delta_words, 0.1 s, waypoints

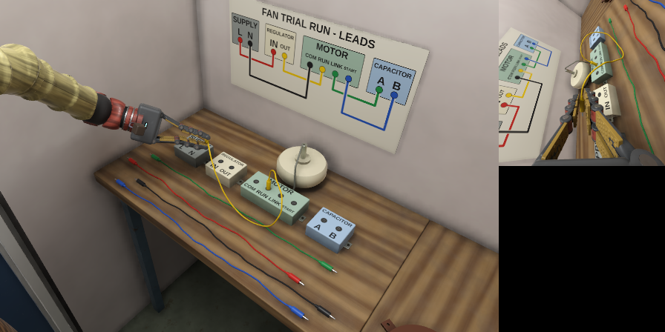R -121 634 825, 92 38 5, -32 83 -46, 11. Base. Camera 1597, 1 66 75, 100 -1 0

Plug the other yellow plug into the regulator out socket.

R right 23 up 11 near 10 tipnear 16 ccw 6 tipright 18 close 11 B500500500
